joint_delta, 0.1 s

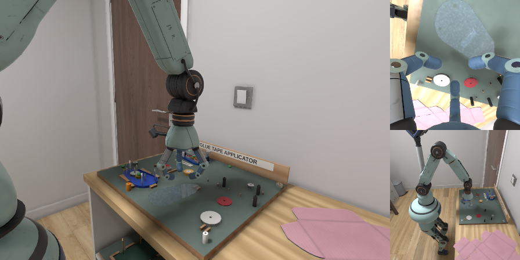R joints 5 20 124 2 30 0, 385 -31 98, -1 1 -100, 99 -11 -1, 47, tips 0 -31 132, 28 16 133, -27 15 132. Torso joints 303. Base. Camera 15 -418 357, 72 66 -23, 68 -73 4

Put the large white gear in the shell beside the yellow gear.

R575513483514506447501t500500500i500500500m500500500 B500500500
